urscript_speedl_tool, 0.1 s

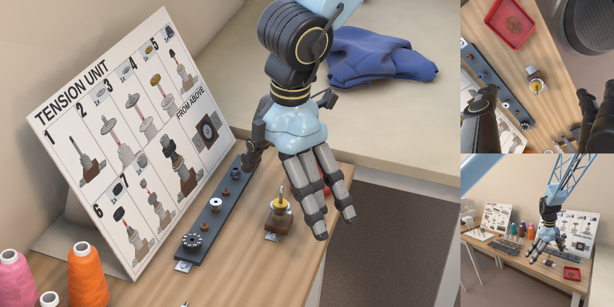R 97 697 885, 0 100 0, 59 1 -81, 152, tips 0 -91 177, 30 124 157, 0 91 178, -30 124 157. Camera 778, 1 58 82, 100 -2 0

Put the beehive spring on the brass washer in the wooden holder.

speedl(in_tool([0.000, -0.016, 0.001, -0.01, 0.04, -0.31]), a=5)
rq_move(0)
set_thumb([0.000, 0.025, 0.002])
set_index([0.000, 0.000, 0.000])
set_middle([0.000, -0.025, 0.002])
set_ring([0.000, 0.000, 0.000])
